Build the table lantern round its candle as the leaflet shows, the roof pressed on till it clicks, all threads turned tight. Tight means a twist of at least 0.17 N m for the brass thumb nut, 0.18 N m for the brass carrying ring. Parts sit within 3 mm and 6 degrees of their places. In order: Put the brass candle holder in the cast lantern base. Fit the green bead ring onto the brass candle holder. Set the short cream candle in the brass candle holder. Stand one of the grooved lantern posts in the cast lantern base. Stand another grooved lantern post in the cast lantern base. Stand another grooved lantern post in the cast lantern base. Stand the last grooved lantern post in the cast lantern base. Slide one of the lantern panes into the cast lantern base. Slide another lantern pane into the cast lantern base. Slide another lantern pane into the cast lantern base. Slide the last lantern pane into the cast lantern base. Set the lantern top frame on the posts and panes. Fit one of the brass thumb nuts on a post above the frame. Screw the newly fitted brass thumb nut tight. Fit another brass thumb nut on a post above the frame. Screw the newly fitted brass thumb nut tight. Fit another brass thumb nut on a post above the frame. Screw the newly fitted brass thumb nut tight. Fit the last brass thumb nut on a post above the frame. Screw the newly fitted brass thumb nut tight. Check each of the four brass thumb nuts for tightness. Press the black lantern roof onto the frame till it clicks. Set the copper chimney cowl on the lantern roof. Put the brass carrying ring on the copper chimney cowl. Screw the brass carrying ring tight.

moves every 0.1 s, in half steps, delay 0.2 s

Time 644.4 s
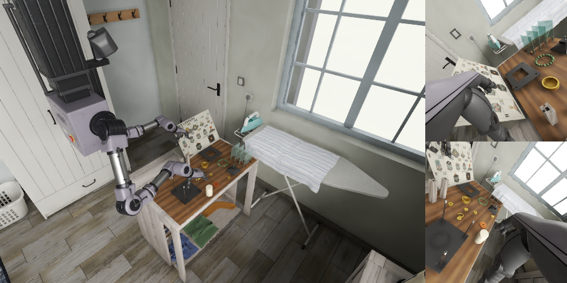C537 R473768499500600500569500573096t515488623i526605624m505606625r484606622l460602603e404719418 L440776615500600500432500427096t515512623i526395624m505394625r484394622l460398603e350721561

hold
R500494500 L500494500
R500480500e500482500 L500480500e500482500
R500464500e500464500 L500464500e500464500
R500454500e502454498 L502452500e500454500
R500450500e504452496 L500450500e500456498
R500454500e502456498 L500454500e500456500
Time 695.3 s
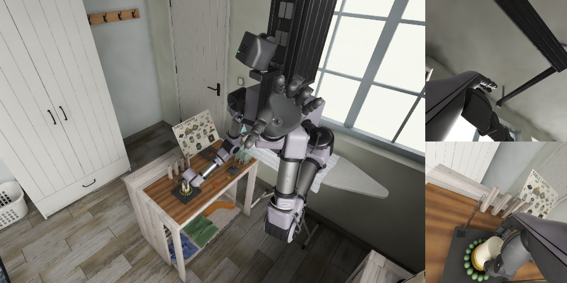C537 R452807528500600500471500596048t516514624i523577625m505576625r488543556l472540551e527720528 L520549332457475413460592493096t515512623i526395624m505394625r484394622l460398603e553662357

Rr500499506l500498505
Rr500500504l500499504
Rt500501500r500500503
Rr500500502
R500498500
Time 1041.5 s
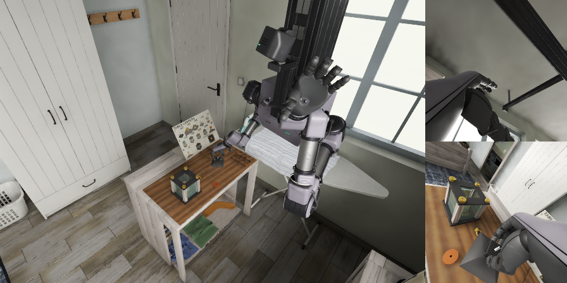C537 R505776560500600500401500514026t514525624i522566625m505566625r488543556l472540551e585685599 L541549354457475413460591493096t515512623i526395624m505394625r484394622l460398603e573662378

R391482434500444502500
R393482436500446502500
R393484436500446500500
R389482434500442500500
R401492442500448500500
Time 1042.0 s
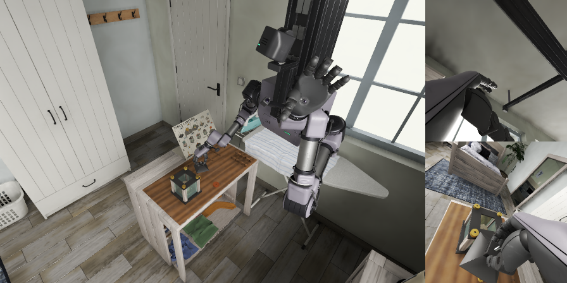C537 R477772543500600500407500464026t514525624i522566625m505566625r488543556l472540551e560694599 L541549354457475413460591493096t515512623i526395624m505394625r484394622l460398603e573662379

R419512451500458500500
R445524465500472500500
R476528482500486500500
R496524496
hold
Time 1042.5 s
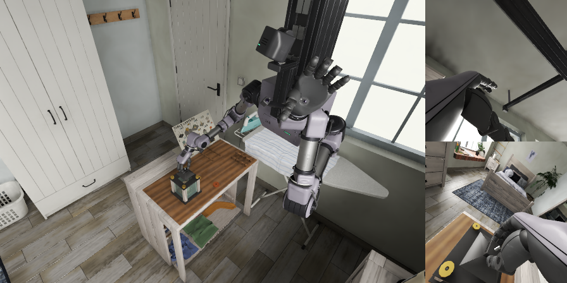C537 R453772528500600500429500429026t514525624i522566625m505566625r488543556l472540551e537703586 L541549354457475413460591493096t515512623i526395624m505394625r484394622l460398603e573662379

hold
hold
hold
hold
R498504498
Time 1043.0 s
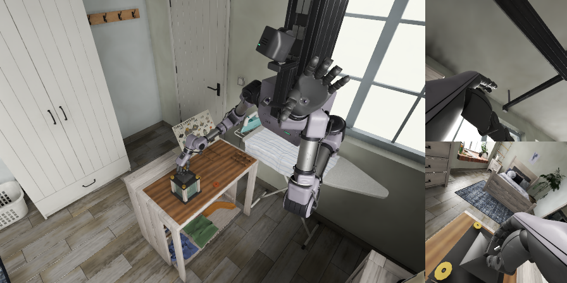C537 R452775528500600500431500428026t514525624i522566625m505566625r488543556l472540551e536705584 L541549354457475413460592493096t515512623i526395624m505394625r484394622l460398603e574662378

R498510496498498498500
R500514496
R500512500
R500512500
R500510500
